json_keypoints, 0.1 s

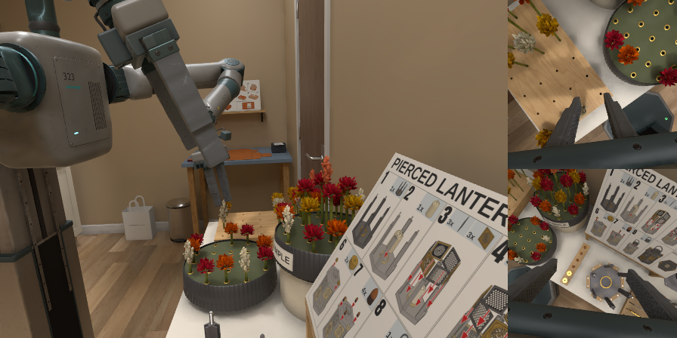R 515 -391 418, 34 16 -93, 43 -90 0, 128. L 435 139 163, 20 -9 -98, -41 -91 0, 42. Base. Camera 613 -780 475, -8 97 -23, 100 7 -5
{"right": {"points": [473.6, -410.2, 528.6, 482.6, -323.8, 417.6, 546.7, -457.2, 417.6]}, "left": {"points": [411.5, 149.6, 279.9, 422.5, 110.8, 162.7, 448.3, 167.5, 162.8]}, "base": [0.0, 0.0, 0.000]}

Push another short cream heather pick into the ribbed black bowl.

{"right": {"points": [473.7, -409.9, 528.3, 482.7, -323.7, 417.2, 546.8, -457.1, 417.4]}, "left": {"points": [400.1, 186.3, 274.5, 410.1, 147.5, 157.1, 436.4, 204.0, 157.3]}, "base": [0.1, 0.1, 0.000]}
